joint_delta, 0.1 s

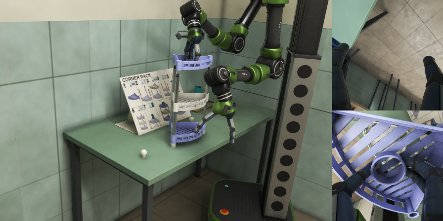R joints -49 29 95 39 -105 126, 389 233 383, 0 0 -100, 50 -87 0, 50, tips 0 -33 145, 12 33 147, -12 34 146. L joints 50 -15 110 -27 -105 -44, 244 489 147, 22 24 -95, -97 -8 -25, 126, tips 0 75 145, 12 -74 147, -12 -74 147. Torso joints 734. Base. Camera 210 1671 660, 18 -92 -34, -98 -21 5

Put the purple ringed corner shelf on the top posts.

R497499492489510496486t500525493i500479494m500478494
